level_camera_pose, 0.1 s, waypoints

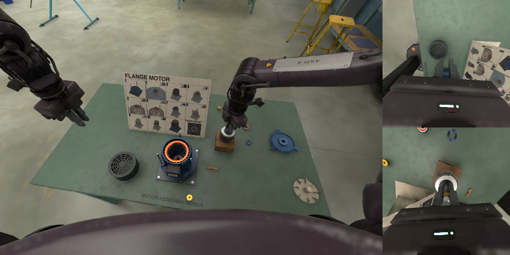R 169 550 376, 0 100 0, 28 0 -96, 14. L -360 398 302, 0 100 0, 17 0 99, 12. Base. Camera 1479, 0 82 57, 100 0 0
R542637344500600500528500404014 L410599325500600500517500599012 B500500500

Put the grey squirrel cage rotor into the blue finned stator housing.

R542632344500600500528500404000 L410599325501600500516499599012
